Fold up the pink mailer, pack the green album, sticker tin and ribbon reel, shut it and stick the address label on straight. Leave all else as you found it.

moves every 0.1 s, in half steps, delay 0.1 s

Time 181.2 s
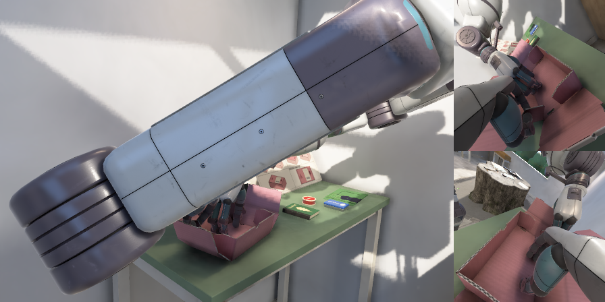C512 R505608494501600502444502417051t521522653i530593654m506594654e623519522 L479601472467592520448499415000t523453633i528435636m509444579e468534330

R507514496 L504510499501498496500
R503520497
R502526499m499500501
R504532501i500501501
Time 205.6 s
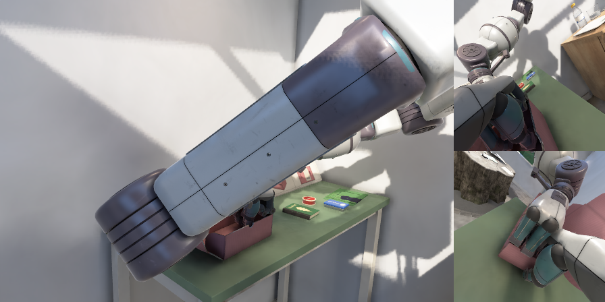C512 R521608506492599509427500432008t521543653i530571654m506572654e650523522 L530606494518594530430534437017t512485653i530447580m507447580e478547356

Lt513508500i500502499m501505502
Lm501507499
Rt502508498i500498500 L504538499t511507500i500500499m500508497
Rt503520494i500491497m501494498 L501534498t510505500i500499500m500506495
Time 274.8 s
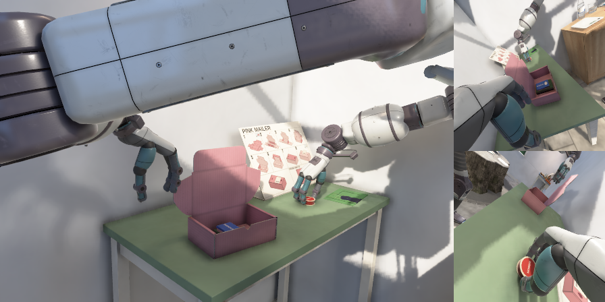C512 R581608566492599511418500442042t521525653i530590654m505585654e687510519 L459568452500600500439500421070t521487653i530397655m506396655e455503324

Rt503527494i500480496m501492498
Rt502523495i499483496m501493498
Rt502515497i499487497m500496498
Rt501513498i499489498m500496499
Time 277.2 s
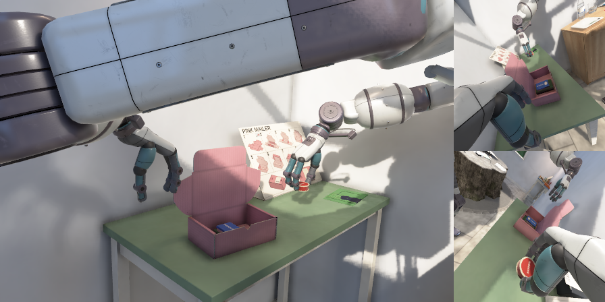C512 R565584534492599512418501442043t521524653i531589655m506585655e693499520 L459568452500600500439500421070t521487653i530397655m506396655e455503324

R446496404t502518497i499486497
R432498414m500496499e452522513
R418500424e434528516
R411502435e423532515
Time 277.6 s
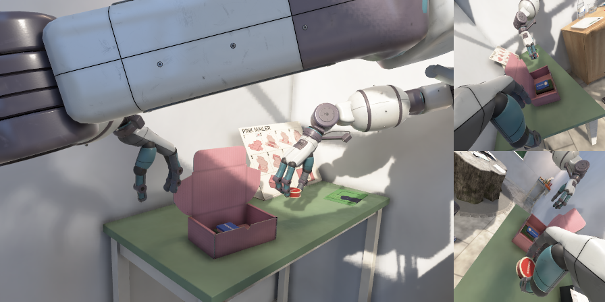C512 R553584515492599511418500442043t521523653i531589655m506585655e687503521 L460568452500600500439500421070t521487653i530397655m506396655e455503324

R406504439e414538514
R405504441e411536510
R405504441
R405504441
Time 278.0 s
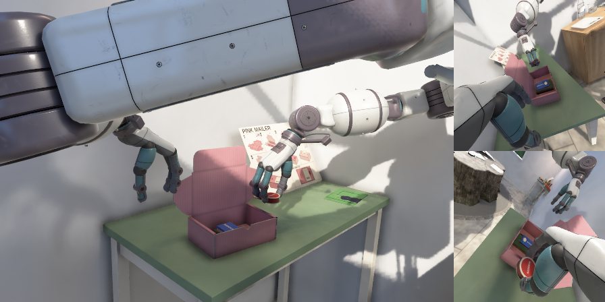C512 R534585503493599511418500442043t521523653i531589655m506585655e670510524 L459568452500600500439500421070t521487653i530397655m506396655e455503324

R407508441
R409512440
R410516438e405532491
R417520442
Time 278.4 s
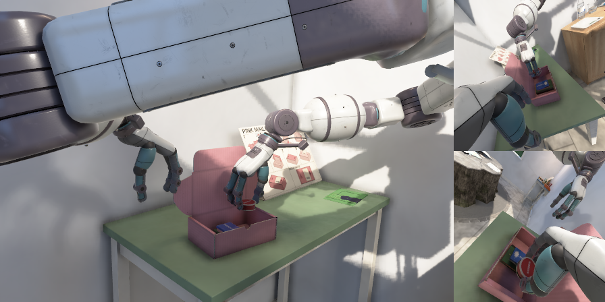C512 R515587491493599511418500442043t521523653i531589655m506585655e651518524 L459568452500600500439500421070t521487653i530397655m506396655e455503324

R447514462
R479504486
R500498500t503518497
hold
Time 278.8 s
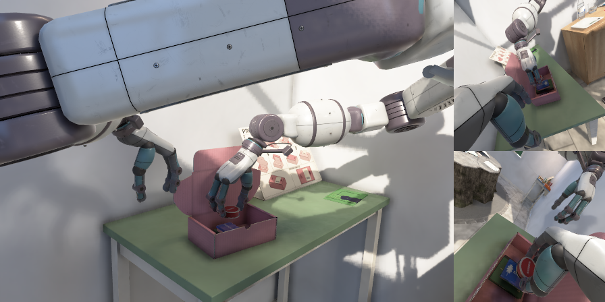C512 R505589484493599511418500442043t521523653i531589655m506585655e638522522 L459568452500600500439500421070t521487653i530397655m506396655e455503324

hold
hold
hold
R498500501
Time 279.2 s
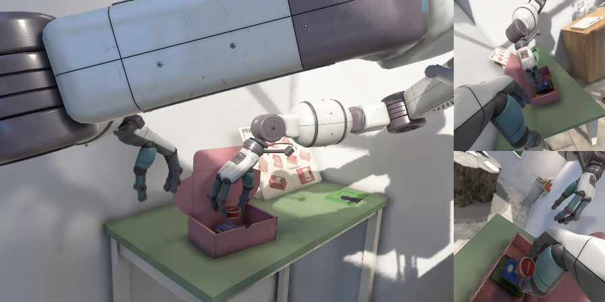C512 R506589484492599511418500442043t522523653i531589655m506585655e639522522 L459568452500600500439500421070t521487653i530397655m506396655e455503324

R498500501
hold
hold
hold
R500530500
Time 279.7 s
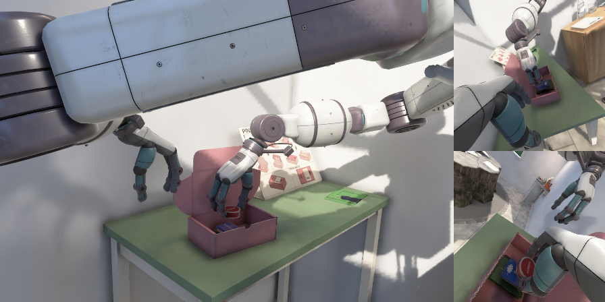C512 R506589485492599511418500442043t522523653i531589655m506585655e638522522 L459568452500600500439500421070t521487653i530397655m506396655e455503324

R500556500
R502558499
R500534500
hold
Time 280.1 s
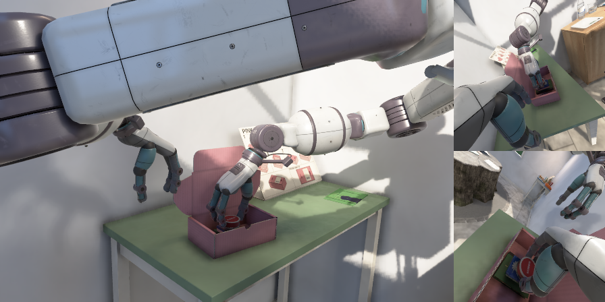C512 R506598484493599511418500442043t522523653i531589655m506585655e638526520 L459568452500600500439500421070t521487653i530397655m506396655e455503324

R502506499
hold
hold
hold
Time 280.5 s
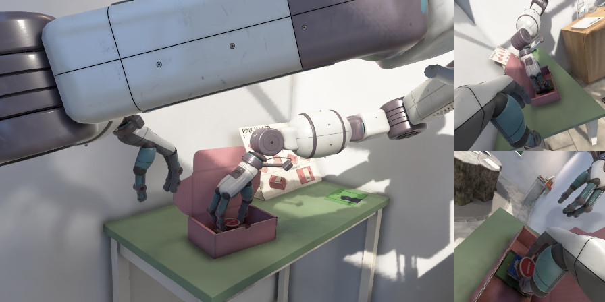C512 R506599485492599511418500442043t522523653i531589655m506585655e638526520 L459568452500600500439500421070t521487653i530397655m506396655e455503324

hold
hold
hold
R502500499
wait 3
Rt501509499i499493499m500498500
Rt501500500i500499500m500499500
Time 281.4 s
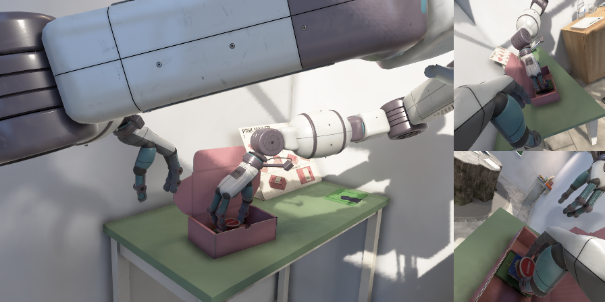C512 R506599485492599511418500442043t522523653i531589655m506585655e638527520 L459568452500600500439500421070t521487653i530397655m506396655e455503324

Rt500499500i500501500m500501500
hold
Rt499500500i500501500m500502500
Rt500499500i500501500
